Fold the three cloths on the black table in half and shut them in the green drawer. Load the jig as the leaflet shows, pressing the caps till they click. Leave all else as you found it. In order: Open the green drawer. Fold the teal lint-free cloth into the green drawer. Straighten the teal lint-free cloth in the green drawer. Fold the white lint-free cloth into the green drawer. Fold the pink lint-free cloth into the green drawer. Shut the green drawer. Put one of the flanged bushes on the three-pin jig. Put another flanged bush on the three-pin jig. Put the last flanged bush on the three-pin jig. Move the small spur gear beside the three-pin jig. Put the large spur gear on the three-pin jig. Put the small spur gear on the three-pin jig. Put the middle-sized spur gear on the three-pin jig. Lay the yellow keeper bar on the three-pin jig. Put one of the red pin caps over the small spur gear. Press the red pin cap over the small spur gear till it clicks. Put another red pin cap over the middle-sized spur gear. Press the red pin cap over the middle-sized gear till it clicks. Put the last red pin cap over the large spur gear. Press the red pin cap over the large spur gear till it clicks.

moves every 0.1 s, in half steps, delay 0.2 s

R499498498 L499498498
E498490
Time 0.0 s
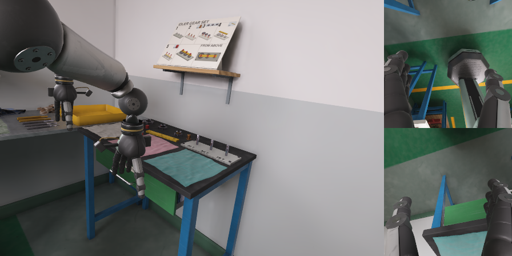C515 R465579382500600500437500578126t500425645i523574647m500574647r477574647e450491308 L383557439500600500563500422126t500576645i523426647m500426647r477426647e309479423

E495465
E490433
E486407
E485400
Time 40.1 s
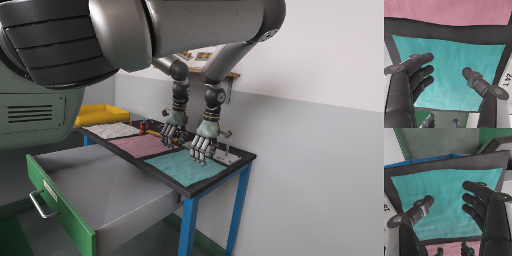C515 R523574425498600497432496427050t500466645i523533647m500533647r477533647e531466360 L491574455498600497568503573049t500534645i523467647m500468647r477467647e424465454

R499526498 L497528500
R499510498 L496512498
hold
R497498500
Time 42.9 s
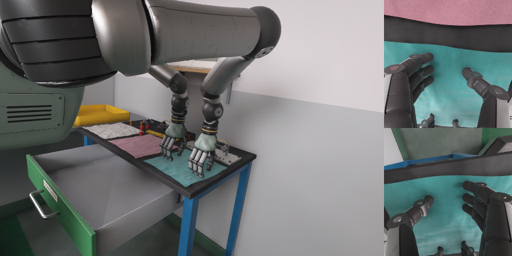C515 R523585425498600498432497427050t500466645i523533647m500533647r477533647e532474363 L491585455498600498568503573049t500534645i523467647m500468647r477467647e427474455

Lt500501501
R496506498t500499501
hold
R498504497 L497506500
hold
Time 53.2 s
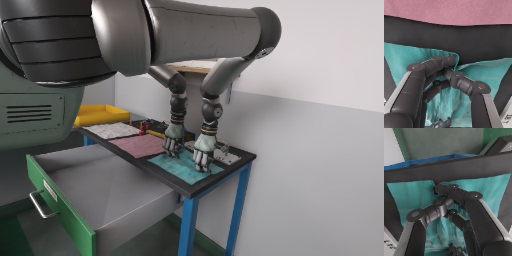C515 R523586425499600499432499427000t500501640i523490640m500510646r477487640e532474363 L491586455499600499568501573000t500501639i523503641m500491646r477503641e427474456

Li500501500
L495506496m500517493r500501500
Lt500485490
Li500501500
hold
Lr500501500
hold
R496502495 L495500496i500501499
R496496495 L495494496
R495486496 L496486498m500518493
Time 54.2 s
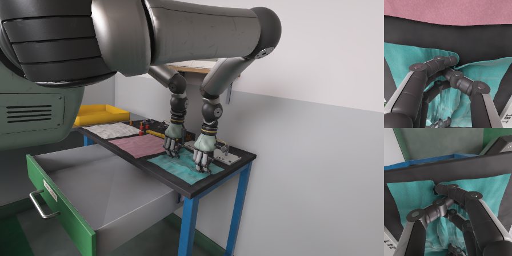C515 R523586425499600499432499427000t500501640i523490640m500510646r477487640e532474363 L491586455499600499568501573000t500500639i523505641m500490646r477505641e426474456

R496476498 L497476500t500485491i500501500
R497468500t500514491m500480492 L497468500r500502499
R497466500 L496466498
R499466498t500514491i500498500 L499466498t500486491i500502499m500520491
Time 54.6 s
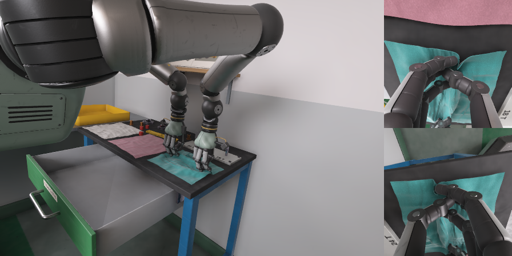C515 R523583425499600498432498427000t500502639i523489640m500511647r477487640e532472362 L490583455499600499568501573000t500499639i523506640m500489647r477505641e426472456

R499468498t500515490i500498499m500479491 L499466498m500521491
R499468498i500497499m500478491 L499468498r500501500
R497474500t500516490 L497476500i500501500
Rm500477491 L497488500t500487492m500522491r500501500
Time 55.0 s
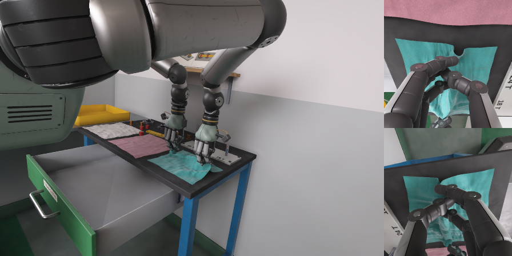C515 R523575425499600499432499427000t500503640i523488640m500512648r477487640e532468360 L490575454499600499568501573000t500496638i523507640m500488648r477506640e424468456

Rm500476490
Rt500518488m500474490 Lr500501500
R499498498 Lt500491494i500499501m500520492r500499501
Rm500474489 Lt500496497i500496503m500517494r500496503
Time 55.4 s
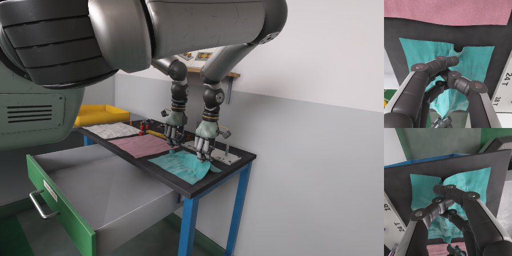C515 R522573425499600498432498427000t500502641i523486639m500513649r477487640e532467359 L490573455499600499568501573000t500496639i523508640m500488648r477507640e423466455

Lt500502500i500493504m500513496r500493504
R497498500t500519486 Lt500508503i500491505m500509498r500491505
Lt500509503i500491504m500506498r500491504
Rt500519486 Lt500518504i500483504m500494500r500483504
Lt500526503i500472502m500484500r500475502
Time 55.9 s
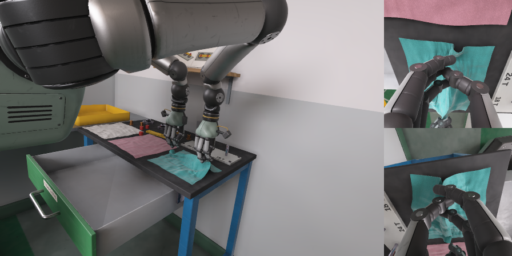C515 R522573425499600498432498427000t500502642i523486639m500513650r477487640e532467359 L490573454499600499568501573000t500500640i523502644m500489649r477502644e423466455

Lt500531502i500469501m500478500r500473501
Lt500526501m500482499
Li500486499m500484498r500485499
Lt500508500i500494499m500491499
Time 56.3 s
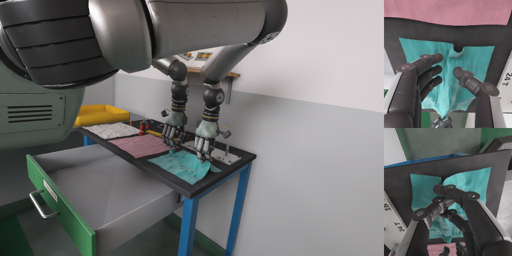C515 R522573425499600498432498427000t500503642i523486639m500513650r477487640e532467359 L490573455499600499568501573026t500522645i523478647m500478649r477479647e423466455

hold
Rm500473488
Lm500500499
hold
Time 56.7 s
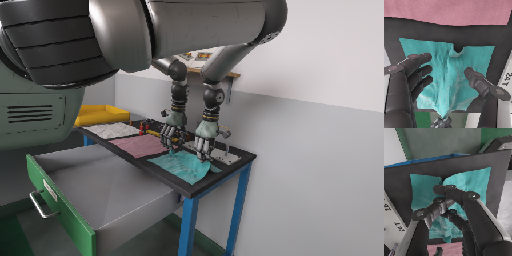C515 R522573425499600498432498427000t500503642i523486639m500513650r477487640e532467359 L490573455499600499568501573056t500538645i523464647m500464647r477465647e423466455

L500500500
L502502499
hold
L500502500
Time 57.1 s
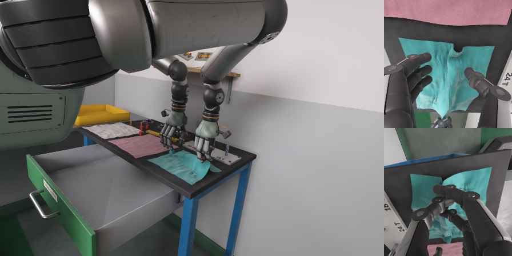C515 R522573425499600498432498427000t500502642i523486639m500513650r477487640e532467359 L490573455499600499568501573056t500538645i523464646m500464646r477464646e424466455

L500502500
L502502499
L502502499
L502502499
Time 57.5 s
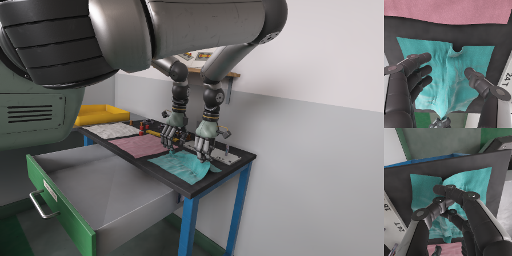C515 R522573425499600498432498427000t500503642i523486639m500513650r477487640e532467359 L491574455499600499568501573056t500538645i523464646m500464646r477464646e424467455

L500502500
L500502500
L502502499
hold
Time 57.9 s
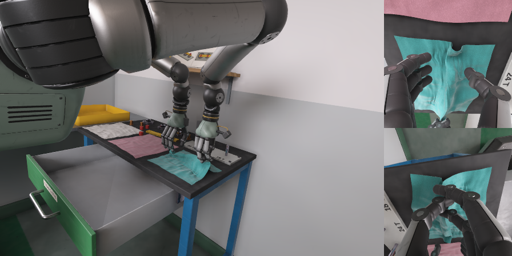C515 R522573425499600498432498427000t500502642i523486639m500513650r477487640e532467359 L492575455499600499568501573056t500538645i523464646m500464646r477464646e425467455

L500500500
L500500500
L499502498
L499502498
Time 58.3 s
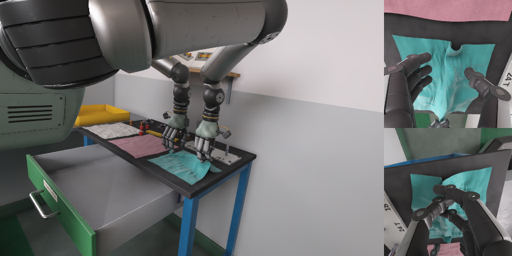C515 R522573425499600498432498427000t500503642i523486639m500513650r477487640e532467359 L493575455499600499568501573056t500538645i523464646m500464646r477464646e426468454

L499506498
L497512500
L497520500
L497524500
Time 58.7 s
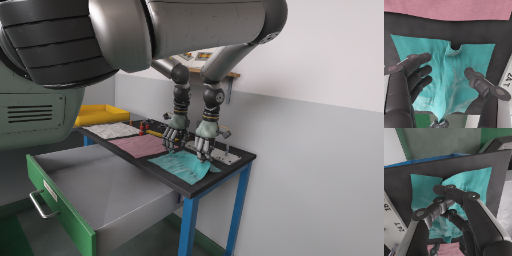C515 R522573425499600499432498427000t500503642i523486639m500513650r477487640e532467359 L493576455499600499568501573056t500538645i523464646m500464646r477464646e426469454

Rt500516488r500499500 L499526498
L499524498
Rt500490504i500516507m500491496r500516507 L498518497
Ri500518507r500518507 L497510500
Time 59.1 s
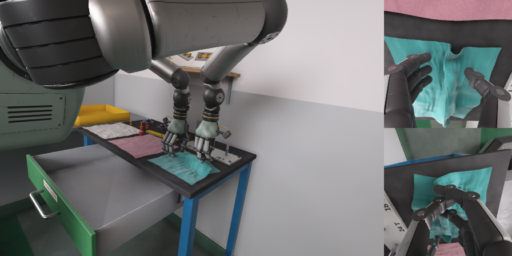C515 R522573425499600498432498427000t500504641i523486639m500513650r477487640e532467359 L493581455499600499568501573056t500538645i523464646m500464646r477464646e427472454

L497504500
Ri500508503m500492497
hold
hold
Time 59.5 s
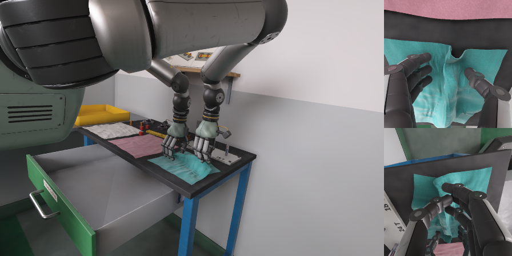C515 R522573425499600499432498427000t500498643i523501645m500511649r477501646e532467359 L493585455499600499568501573056t500538645i523464646m500464646r477464646e428474455

hold
Rt500501499r500499500 L497500500
Rt500502499i500499500m500495498 L497504500
L497506500
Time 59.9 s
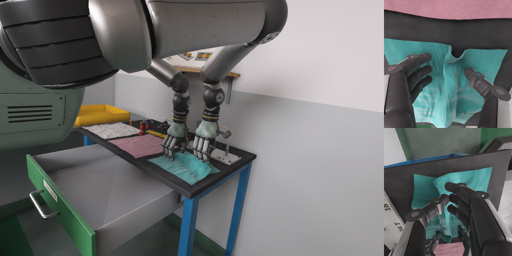C515 R522573425499600499432498427000t500494645i523504647m500508648r477504647e532467359 L493585455499600499568501573056t500538645i523464646m500464646r477464646e428474455

Rt500502499 L499506498
L499504498
L497506500
hold
